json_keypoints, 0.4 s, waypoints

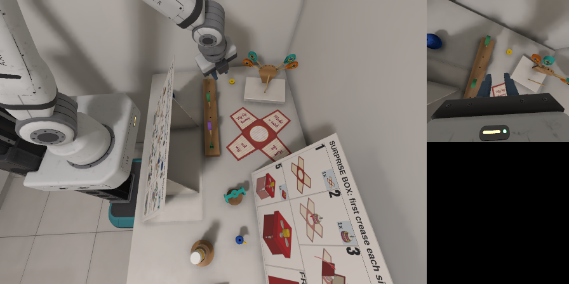R 497 214 161, 8 32 -94, 88 42 22, 28. Camera 504 -273 636, -6 44 -90, 100 -1 -7
{"arm": {"points": [487.4, 175.4, 274.5, 476.1, 204.0, 156.0, 518.4, 224.2, 166.6]}}

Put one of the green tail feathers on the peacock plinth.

{"arm": {"points": [468.3, 114.1, 255.5, 443.0, 178.4, 154.5, 490.5, 184.4, 157.8]}}
